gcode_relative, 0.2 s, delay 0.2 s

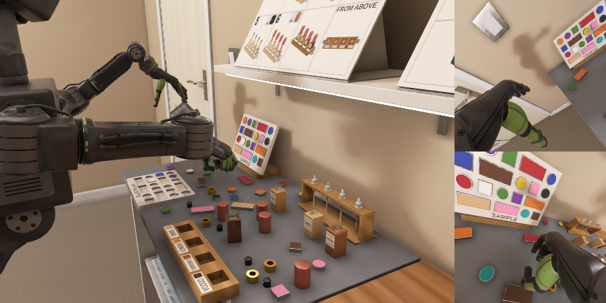R 526 95 35, 3 13 -99, 87 -50 -4, 18, tips 17 24 106, 17 70 108, 6 44 74, -10 41 66, -21 38 59. L 480 448 216, 1 0 -100, -100 0 -1, 96, tips 15 12 123, 21 -106 124, 4 -106 125, -13 -107 122, -28 -104 102. Base. Camera 126 -876 448, 38 87 -31, 91 -42 -4

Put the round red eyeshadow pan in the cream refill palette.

T1 G91 G1 X29.2 Y-31.1 Z-0.2 A0.4 B-1.0 C-3.4 S18.6
